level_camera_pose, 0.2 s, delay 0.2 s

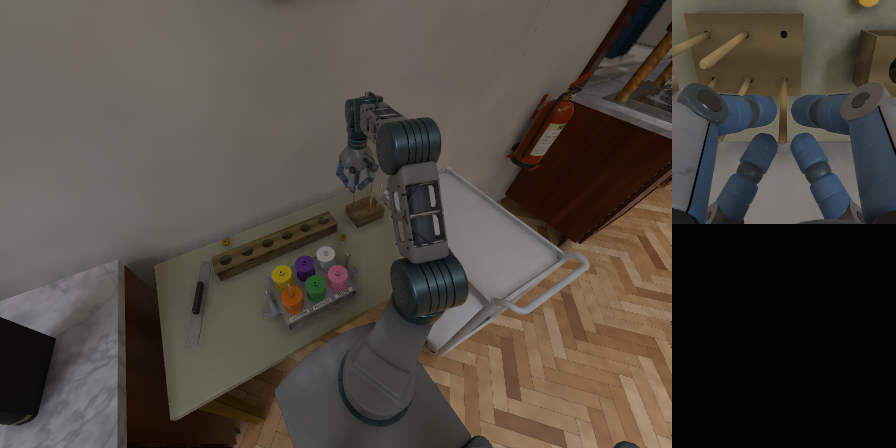R 65 597 699, 0 100 0, -96 0 28, 22, tips 0 -21 158, 21 0 157, 0 21 158, -21 0 157. Base. Camera 752, 0 76 65, 100 0 0
R516649425500600500404500528022t500500500i500500500m500500500r500500500 B500500500

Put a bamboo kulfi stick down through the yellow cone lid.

R517649424500600500404500528013t500505500i496500500m500495500r504500500
